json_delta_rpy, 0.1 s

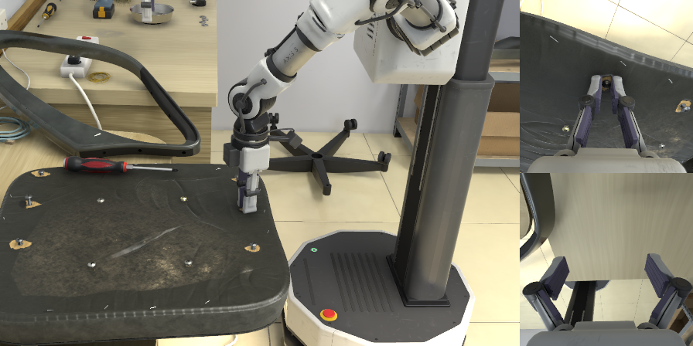R 680 -248 239, 0 0 -100, 0 -100 0, 96. L 437 465 91, 0 1 -100, -34 94 0, 12. Camera 516 1561 767, -8 -87 -49, -100 6 5

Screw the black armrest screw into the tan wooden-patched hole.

{"right": {"position": {"x": 0.0, "y": -0.1, "z": 0.0}}, "left": {"rotation": {"roll": 0.0, "pitch": 0.0, "yaw": -11.7}, "grip": 0.08}}
